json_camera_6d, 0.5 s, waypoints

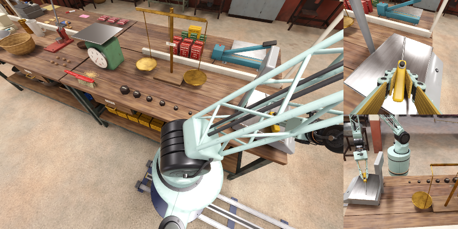R 556 31 715, 12 -12 98, 98 15 -10, 27. Base. Camera 748, 0 -57 -82
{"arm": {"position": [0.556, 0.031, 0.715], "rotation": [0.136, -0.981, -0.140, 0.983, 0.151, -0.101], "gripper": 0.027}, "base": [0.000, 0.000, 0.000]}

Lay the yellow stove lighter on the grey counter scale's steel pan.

{"arm": {"position": [0.556, 0.035, 0.720], "rotation": [0.135, -0.981, -0.142, 0.983, 0.151, -0.102], "gripper": 0.050}, "base": [0.000, 0.000, 0.000]}
